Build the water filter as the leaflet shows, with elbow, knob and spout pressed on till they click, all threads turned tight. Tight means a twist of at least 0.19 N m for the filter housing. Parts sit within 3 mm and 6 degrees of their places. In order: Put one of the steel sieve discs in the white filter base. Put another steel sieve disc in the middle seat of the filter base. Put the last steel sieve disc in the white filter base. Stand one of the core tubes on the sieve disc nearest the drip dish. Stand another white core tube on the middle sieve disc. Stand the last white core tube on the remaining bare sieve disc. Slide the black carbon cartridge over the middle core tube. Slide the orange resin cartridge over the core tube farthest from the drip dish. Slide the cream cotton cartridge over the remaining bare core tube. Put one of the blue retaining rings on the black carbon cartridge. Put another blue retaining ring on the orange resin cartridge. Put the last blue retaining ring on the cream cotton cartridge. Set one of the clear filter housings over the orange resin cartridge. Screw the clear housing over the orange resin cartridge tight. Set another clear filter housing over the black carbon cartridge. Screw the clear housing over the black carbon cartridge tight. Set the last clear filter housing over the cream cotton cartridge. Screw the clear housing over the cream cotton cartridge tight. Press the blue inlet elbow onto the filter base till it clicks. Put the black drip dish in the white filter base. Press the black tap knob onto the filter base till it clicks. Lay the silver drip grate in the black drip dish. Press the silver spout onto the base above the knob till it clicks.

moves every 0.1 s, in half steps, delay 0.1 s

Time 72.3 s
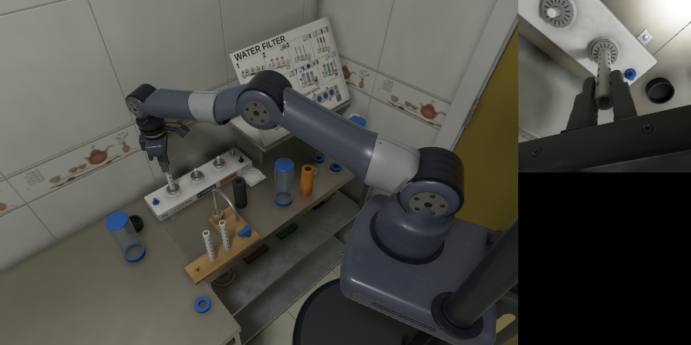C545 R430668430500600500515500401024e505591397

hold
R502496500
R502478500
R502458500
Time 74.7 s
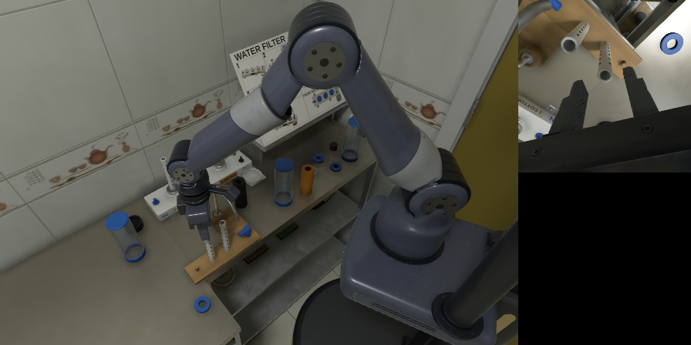C545 R466668372500600500515500401042e525550368

hold
hold
R502514500
R502530500
R502542500500498500500
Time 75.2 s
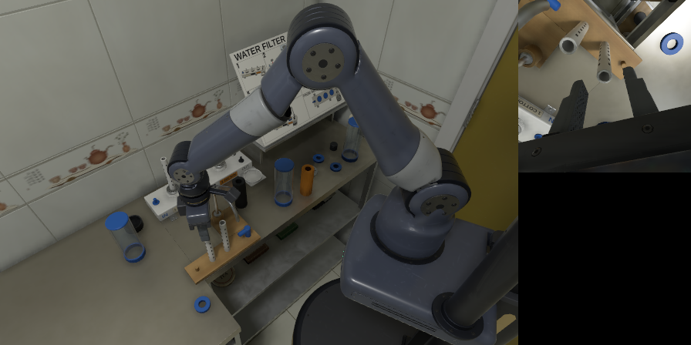C545 R466670372500600500515500401042e524552368

R502544502
R502538502
R502524500
R502512500
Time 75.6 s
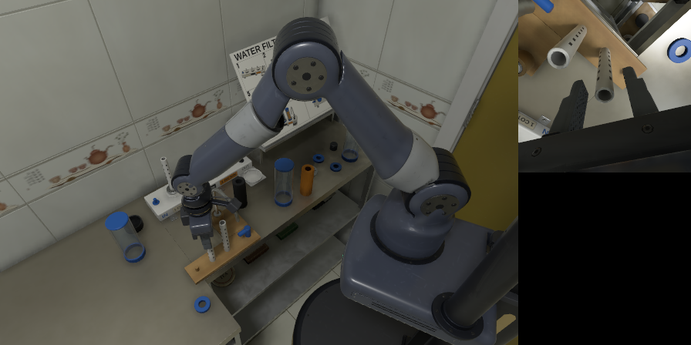C545 R466679373501600500516500401042e519556368

hold
hold
R502498500500500500465
hold
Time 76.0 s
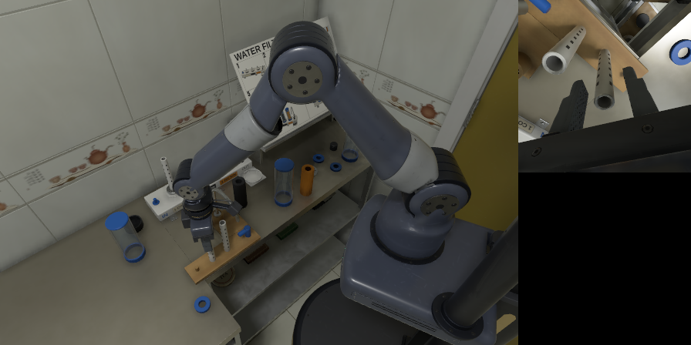C545 R466680372500600500516500401042e519557368

hold
hold
hold
hold
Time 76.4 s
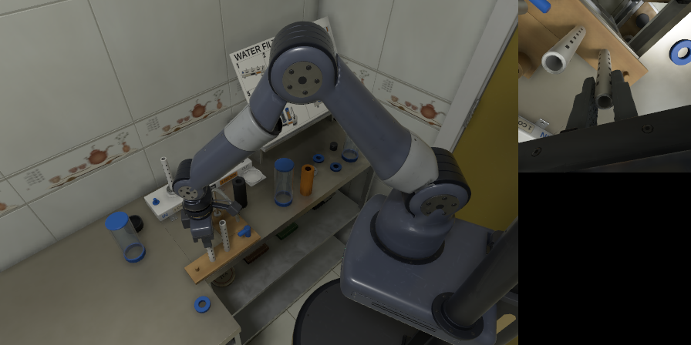C545 R466680372501600500516500401017e519557368

R502496502
R502480502
R502460502
R502444504
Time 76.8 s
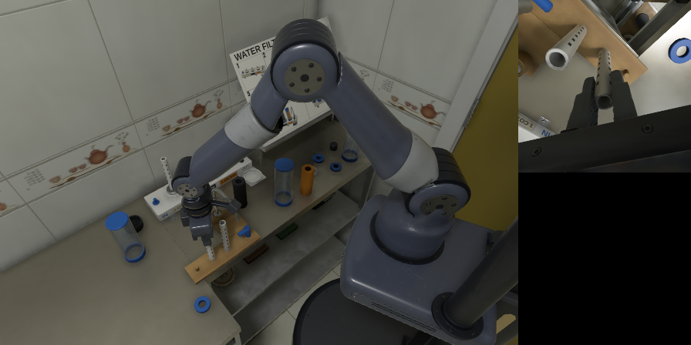C545 R466676373500600500516500401017e521554368

R501434512
R491432541
R483438572
R478450594
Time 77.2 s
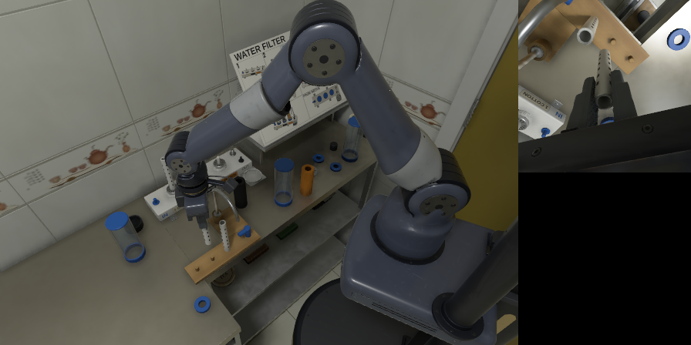C545 R464662381500600500516500401017e527549372

R475462602
R475472604
R475476604
R475478606
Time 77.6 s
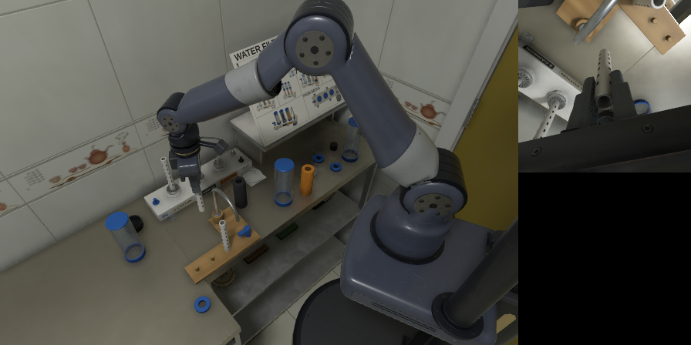C545 R458656401501600499516499401017e526551379

R475482606
R475486606
R475490606
R475498604
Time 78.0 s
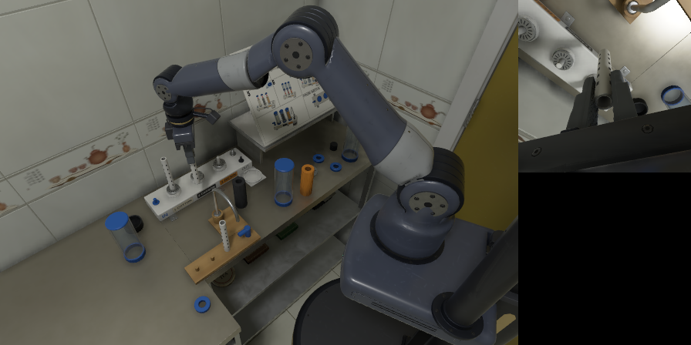C545 R452652427501600499516499401017e521562394

R478506596
R485518571
R490526547
R495522522
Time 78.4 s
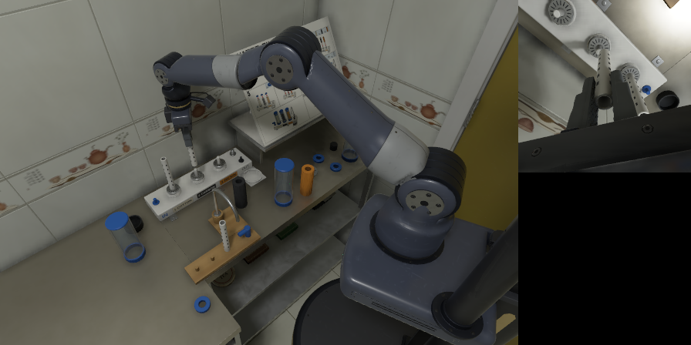C545 R448656444500600499516499401017e517573403

R499516508
R502508502
R502504500
hold
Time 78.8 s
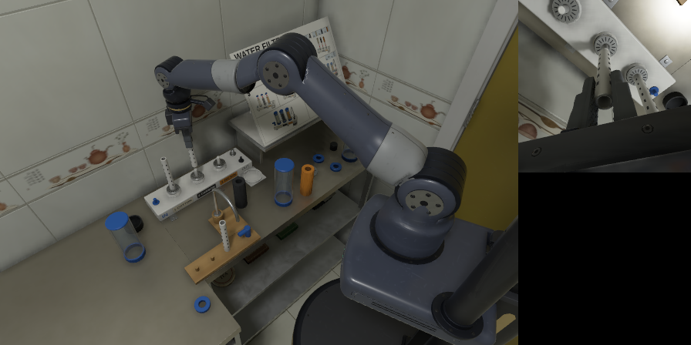C545 R447658445500600500516500401017e516575404

R502500498
hold
hold
R502508498
R504516497
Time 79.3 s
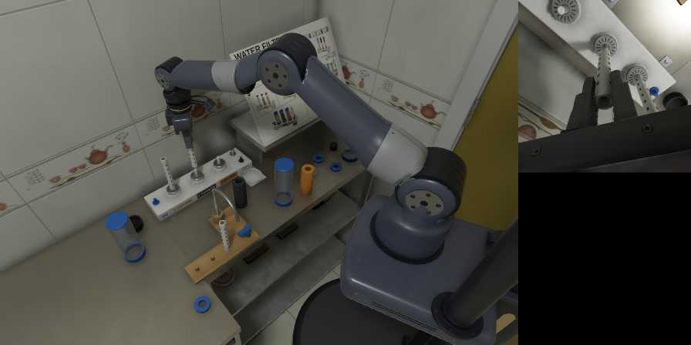C545 R447659445500600500516500401017e516575404

R504520497
R502518498
R500522500
R502528500500502500500
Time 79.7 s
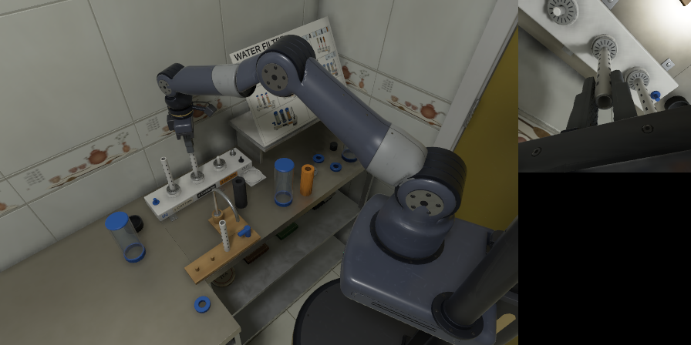C545 R447663444500600500516500401017e516576404

R502524500
R502516500
R502506498
hold
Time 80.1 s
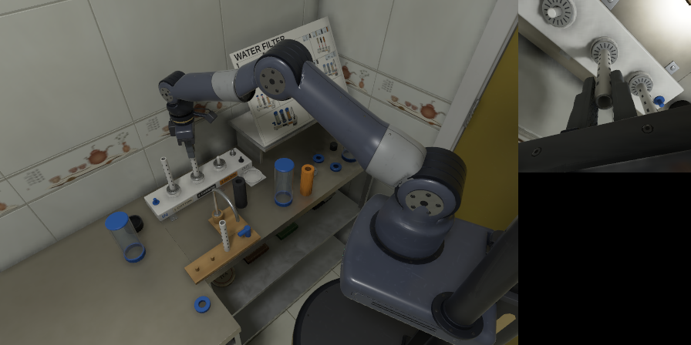C545 R447668444500600500515500401017e515579404

hold
R502498500500500500510
hold
hold
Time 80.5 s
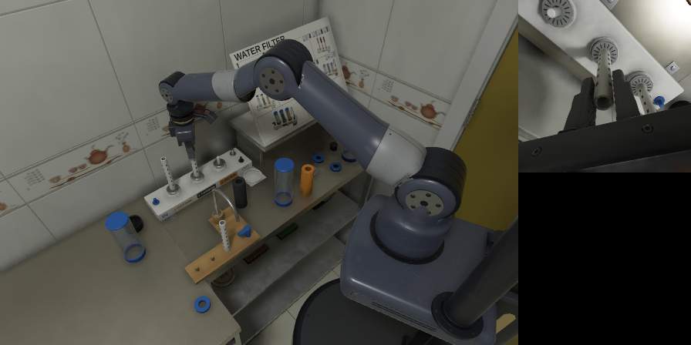C545 R447668444500600500515500401027e515579404

hold
R502488500
R502470500
R504446497500496500500
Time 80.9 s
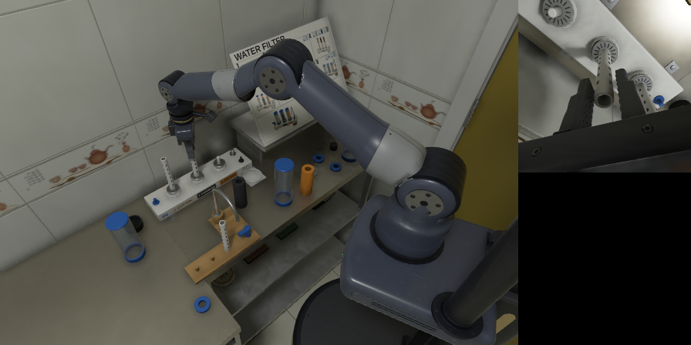C545 R447665444500600500515500401027e515577404

R507428493500492500500
R513430473500488500500
R525448443500480500500
R536470416500472500515
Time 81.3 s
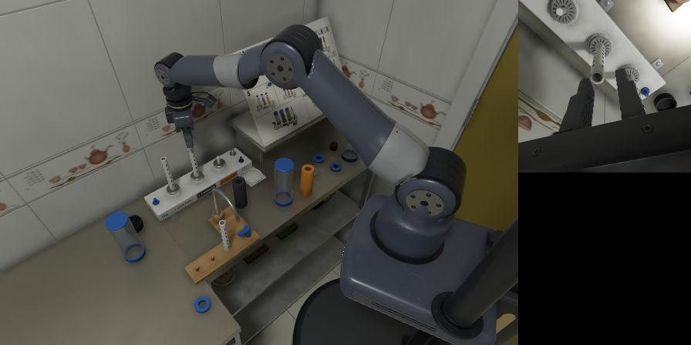C545 R449653440500600500522500402027e518570401

R544488405500468500500
R546500403500470500500
R544506405500470500500
R544512405498470500500
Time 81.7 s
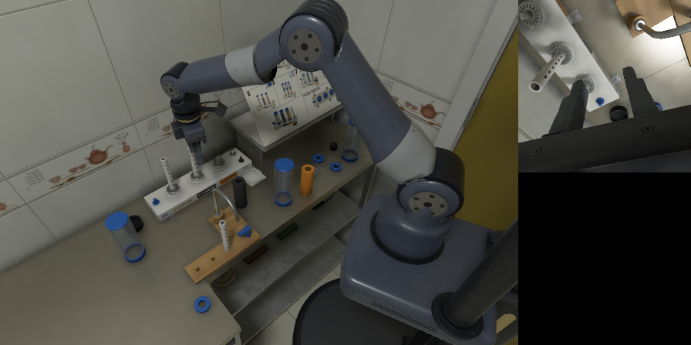C545 R459652417499600501547501412042e528553387

R544516405498470498500
R544518405500470500500
R544522407500470500500
R543530409498470500500
